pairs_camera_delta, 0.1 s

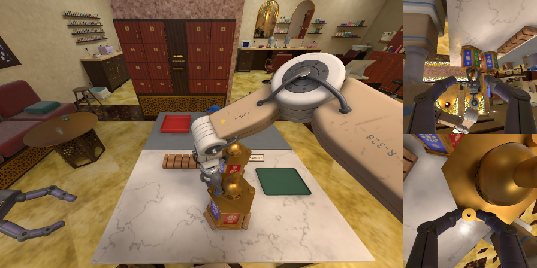R 43 218 537, 11 74 66, 61 48 -64, 21, tips 0 -20 146, 0 17 146. L -365 203 355, 79 31 53, -26 -61 75, 49, tips 0 33 146, 0 -32 147. Base. Camera 702, 0 -78 -63

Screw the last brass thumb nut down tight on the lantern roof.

R: position x=-1 y=+0 z=+0 rotation rx=+1.5 ry=+10.8 rz=+6.6 grip=-18 thumb thumb_x=+0 thumb_y=+25 thumb_z=-12 index index_x=+0 index_y=-32 index_z=-18 | L: position x=+0 y=+0 z=+0 grip=+1 thumb thumb_x=+0 thumb_y=+0 thumb_z=+0 index index_x=+0 index_y=-1 index_z=+0 | base forward=+0 left=+0 turn_left=+0.0
